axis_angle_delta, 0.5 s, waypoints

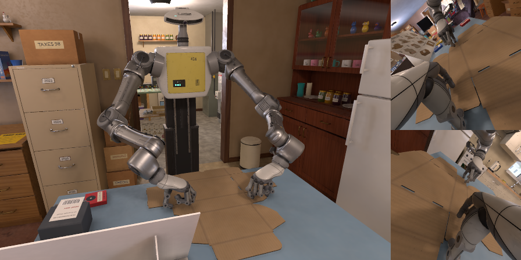R 668 -156 9, 2 9 -100, 17 98 10, 34, tips 14 14 123, 17 82 123, 7 47 80, -11 43 71. L 697 152 8, 2 -9 -100, -17 98 -9, 35, tips 14 -14 123, 17 -82 123, 6 -47 80, -11 -43 71. Base. Camera 1384 -277 542, -92 24 -31, 25 97 -2

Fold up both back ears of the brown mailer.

right position: 0.0 0.6 2.4; rotation: 1.00 0.05 -0.06 1.2; gripper: 1.9; thumb: 0.2 1.1 -0.2; index: 0.0 0.0 0.0; middle: 0.0 0.0 0.0; ring: 0.0 0.0 0.0
left position: 0.0 -0.8 2.4; rotation: -1.00 0.02 -0.01 1.4; gripper: 1.9; thumb: 0.3 -1.3 -0.2; index: 0.0 0.0 0.0; middle: 0.0 0.0 0.0; ring: 0.0 0.0 0.0
base: 0.0 0.0 0.0
